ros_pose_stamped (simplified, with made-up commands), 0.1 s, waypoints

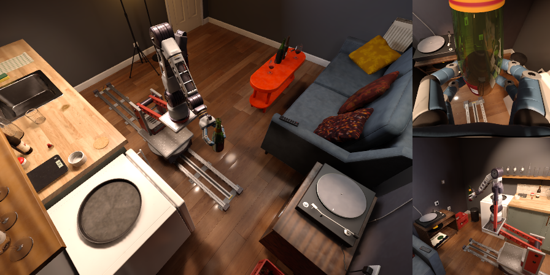R 793 -112 465, 84 -20 -50, -23 -97 0, 59, tips 19 -38 146, 18 37 146, -18 36 146, -18 -37 146. Base. Camera 1185 -578 1342, -42 41 -81, 73 68 -4
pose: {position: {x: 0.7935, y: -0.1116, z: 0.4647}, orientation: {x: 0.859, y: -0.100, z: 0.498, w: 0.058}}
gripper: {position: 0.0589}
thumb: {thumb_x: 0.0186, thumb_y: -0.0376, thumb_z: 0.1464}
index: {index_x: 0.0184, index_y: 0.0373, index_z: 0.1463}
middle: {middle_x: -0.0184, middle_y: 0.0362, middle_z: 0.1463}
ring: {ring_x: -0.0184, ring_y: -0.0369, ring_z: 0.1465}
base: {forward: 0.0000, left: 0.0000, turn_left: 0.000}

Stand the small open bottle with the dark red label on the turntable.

pose: {position: {x: 0.8026, y: -0.0769, z: 0.4597}, orientation: {x: 0.862, y: -0.067, z: 0.501, w: 0.039}}
gripper: {position: 0.0441}
thumb: {thumb_x: 0.0184, thumb_y: -0.0095, thumb_z: 0.1387}
index: {index_x: 0.0184, index_y: -0.0022, index_z: 0.1327}
middle: {middle_x: -0.0184, middle_y: -0.0046, middle_z: 0.1319}
ring: {ring_x: -0.0184, ring_y: 0.0033, ring_z: 0.1328}
base: {forward: -0.0005, left: 0.0002, turn_left: 0.000}
